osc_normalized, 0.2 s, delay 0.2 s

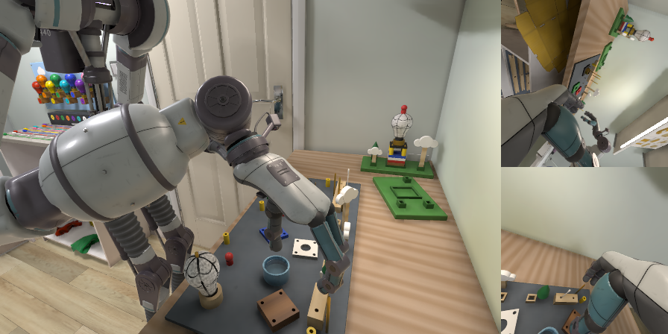R 608 -371 122, 5 -1 -100, 82 -57 4, 85, tips 21 4 153, 30 107 155, 6 111 154. L 319 127 146, 30 -72 62, -69 29 66, 119, tips 21 14 152, 30 -130 154, 6 -130 154. Base. Camera 632 -689 415, -26 88 -40, 96 25 -7

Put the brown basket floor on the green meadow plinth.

[-0.088, -0.046, -0.087, 0.021, 0.027, -0.207, -0.08, 0.000, -0.010, 0.001, 0.000, -0.022, 0.000, 0.000, -0.006, 0.001, 0.000, 0.000, 0.000, 0.000, 0.000, 0.000, -1.00, 0.000, 0.000, 0.000, 0.000, 0.000, 0.000, 0.000, 0.000, 0.000, 0.000, 0.000, 0.000]
